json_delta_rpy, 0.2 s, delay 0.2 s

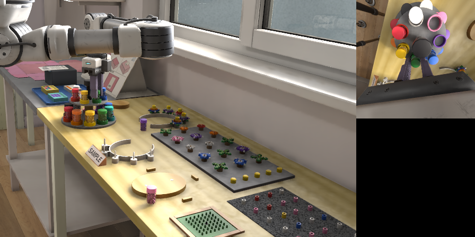R 496 235 107, -1 -1 -100, 61 79 -1, 24. Base. Camera 256 -1178 488, 33 89 -31, 94 -33 5

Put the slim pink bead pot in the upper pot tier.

{"arm": {"position": {"x": 0.0, "y": 0.1, "z": 7.1}, "rotation": {"roll": 0.0, "pitch": 0.0, "yaw": -1.0}, "grip": 0.33}}
